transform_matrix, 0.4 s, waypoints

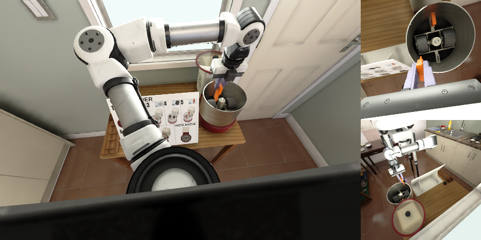R 611 -215 1074, 15 0 -99, 0 -100 0, 13. Base. Head -6 58. Camera 238 -7 1432, 52 -6 -85, -11 -99 0
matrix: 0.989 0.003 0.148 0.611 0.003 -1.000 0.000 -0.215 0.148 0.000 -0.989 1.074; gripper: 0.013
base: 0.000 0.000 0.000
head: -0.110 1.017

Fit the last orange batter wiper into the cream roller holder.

matrix: 0.989 0.002 0.147 0.575 0.003 -1.000 -0.004 -0.283 0.147 0.005 -0.989 0.988; gripper: 0.000
